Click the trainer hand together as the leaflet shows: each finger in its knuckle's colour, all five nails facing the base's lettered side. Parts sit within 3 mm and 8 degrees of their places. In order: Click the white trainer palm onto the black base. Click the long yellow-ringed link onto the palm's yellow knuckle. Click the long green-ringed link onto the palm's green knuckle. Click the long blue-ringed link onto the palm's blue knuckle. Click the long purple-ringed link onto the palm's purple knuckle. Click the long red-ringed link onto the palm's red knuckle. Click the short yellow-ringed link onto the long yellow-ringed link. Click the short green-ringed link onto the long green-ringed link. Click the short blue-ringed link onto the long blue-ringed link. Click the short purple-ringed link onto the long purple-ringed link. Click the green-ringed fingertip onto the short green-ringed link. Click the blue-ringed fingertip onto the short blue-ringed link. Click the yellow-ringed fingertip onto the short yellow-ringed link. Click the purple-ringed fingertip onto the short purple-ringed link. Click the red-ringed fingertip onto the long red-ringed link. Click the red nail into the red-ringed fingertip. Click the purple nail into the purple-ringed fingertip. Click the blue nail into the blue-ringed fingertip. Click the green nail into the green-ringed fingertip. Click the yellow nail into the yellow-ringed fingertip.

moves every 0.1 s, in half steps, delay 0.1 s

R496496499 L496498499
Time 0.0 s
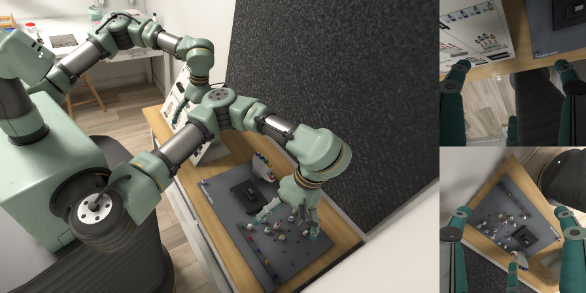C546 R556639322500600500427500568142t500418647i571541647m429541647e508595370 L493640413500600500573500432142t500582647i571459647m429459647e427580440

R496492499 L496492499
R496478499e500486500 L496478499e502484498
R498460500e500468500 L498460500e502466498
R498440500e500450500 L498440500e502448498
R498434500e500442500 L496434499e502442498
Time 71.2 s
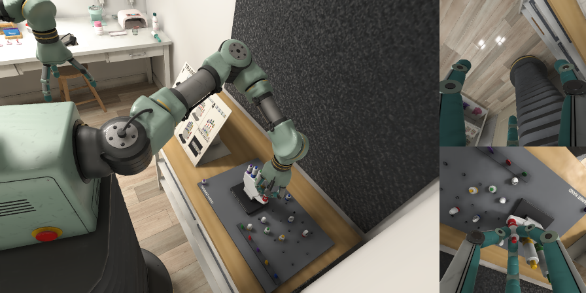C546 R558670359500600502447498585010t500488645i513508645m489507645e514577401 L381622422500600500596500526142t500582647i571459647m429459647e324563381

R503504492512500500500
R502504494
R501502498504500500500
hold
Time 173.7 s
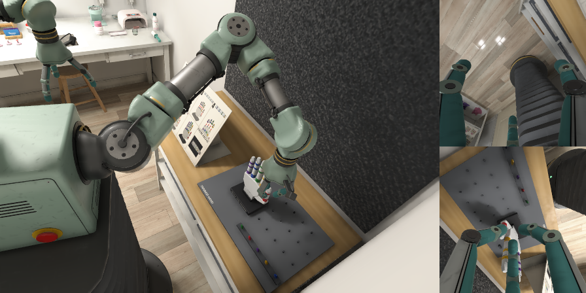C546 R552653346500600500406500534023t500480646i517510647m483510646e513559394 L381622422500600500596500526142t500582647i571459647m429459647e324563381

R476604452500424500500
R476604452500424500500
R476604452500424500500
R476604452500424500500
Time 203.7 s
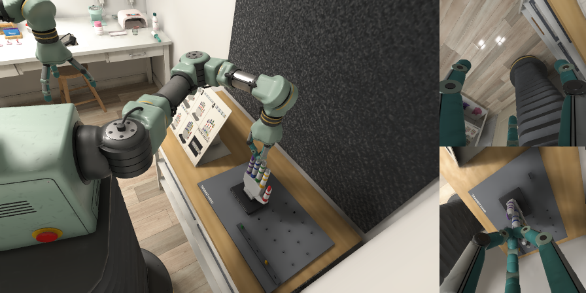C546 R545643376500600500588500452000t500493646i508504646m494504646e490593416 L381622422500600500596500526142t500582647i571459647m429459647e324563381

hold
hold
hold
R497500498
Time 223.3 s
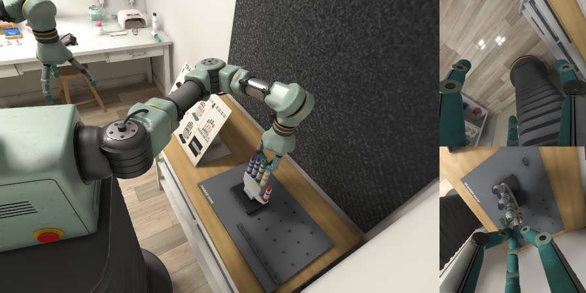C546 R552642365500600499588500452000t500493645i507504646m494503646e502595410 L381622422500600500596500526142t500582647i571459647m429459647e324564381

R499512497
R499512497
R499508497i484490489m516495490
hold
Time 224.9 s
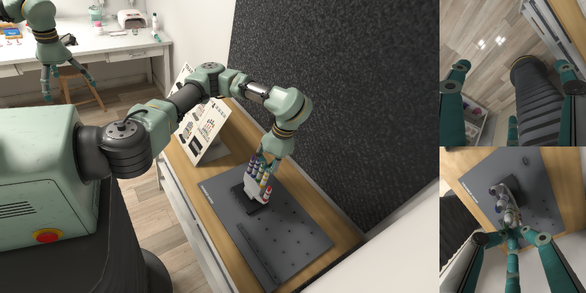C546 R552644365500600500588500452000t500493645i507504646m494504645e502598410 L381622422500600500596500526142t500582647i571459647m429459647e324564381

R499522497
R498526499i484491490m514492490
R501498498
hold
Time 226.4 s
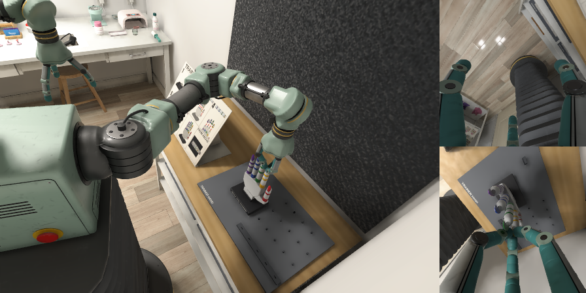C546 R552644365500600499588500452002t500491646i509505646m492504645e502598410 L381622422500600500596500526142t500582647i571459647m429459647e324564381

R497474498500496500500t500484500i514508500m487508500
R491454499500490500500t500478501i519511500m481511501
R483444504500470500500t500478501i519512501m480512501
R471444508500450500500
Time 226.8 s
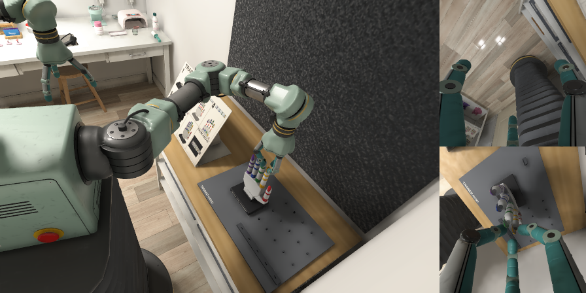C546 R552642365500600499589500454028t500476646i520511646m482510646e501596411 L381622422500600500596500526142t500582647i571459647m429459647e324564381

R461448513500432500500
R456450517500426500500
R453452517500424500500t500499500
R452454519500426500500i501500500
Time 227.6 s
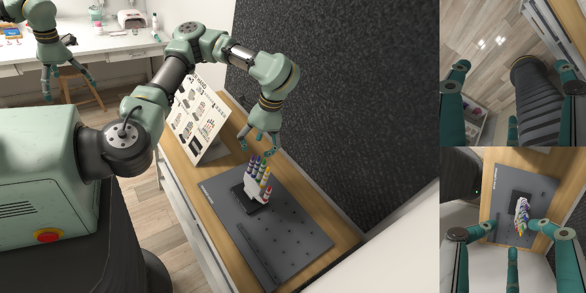C546 R539626371500600500596499529059t500462647i533519647m468519646e485571414 L381622422500600500596500526142t500582647i571459647m429459647e324564381

R444488521499428502500
R449500520499436502500
R465506513499456502500
hold
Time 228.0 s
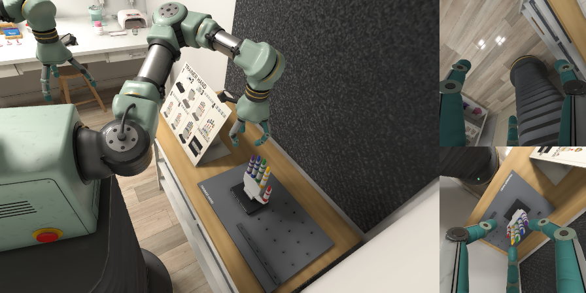C546 R530623375500600500575500566059t500462647i533519647m468519646e472562414 L381622422500600500596500526142t500582647i571459647m429459647e324564381

R494500498
hold
hold
hold
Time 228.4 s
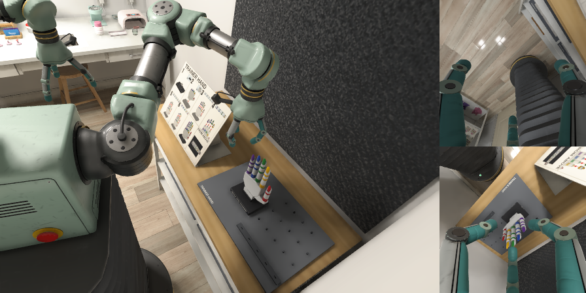C546 R528624376500600500569500573059t500462647i533519647m468519646e470561414 L381622422500600500596500526142t500582647i571459647m429459647e324564381

hold
hold
hold
hold
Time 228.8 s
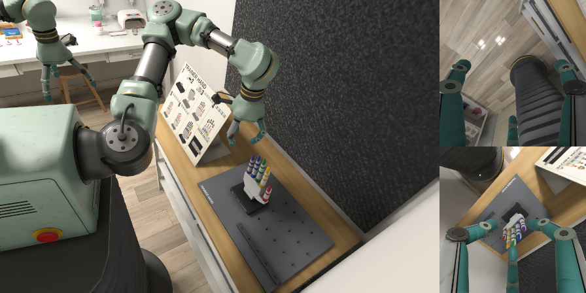C546 R527624376500600500569500573059t500462647i533519647m468519646e470561414 L381622422500600500596500526142t500582647i571459647m429459647e324564381

hold
hold
hold
hold
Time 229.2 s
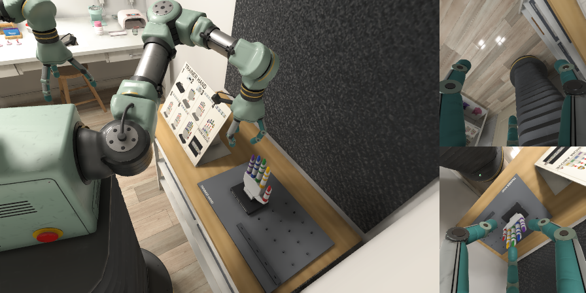C546 R528624376500600500569500573059t500462647i533519647m468519646e470561414 L381622422500600500596500526142t500582647i571459647m429459647e324564381

done
